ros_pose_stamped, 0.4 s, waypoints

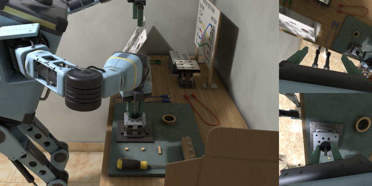R 417 -290 107, 0 1 -100, 99 15 1, 34. L 482 46 375, 0 0 -100, 0 -100 0, 110. Base. Camera 232 -1248 734, 18 86 -48, 98 -19 3
right_pose: {position: {x: 0.4167, y: -0.2903, z: 0.1070}, orientation: {x: -0.651, y: -0.759, z: -0.004, w: 0.001}}
right_gripper: {position: 0.0337}
left_pose: {position: {x: 0.4819, y: 0.0461, z: 0.3754}, orientation: {x: 1.000, y: 0.000, z: 0.001, w: 0.000}}
left_gripper: {position: 0.1100}
base: {forward: 0.0000, left: 0.0000, turn_left: 0.000}

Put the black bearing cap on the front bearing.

right_pose: {position: {x: 0.4159, y: -0.2911, z: 0.0981}, orientation: {x: -0.651, y: -0.759, z: -0.005, w: 0.000}}
right_gripper: {position: 0.0241}
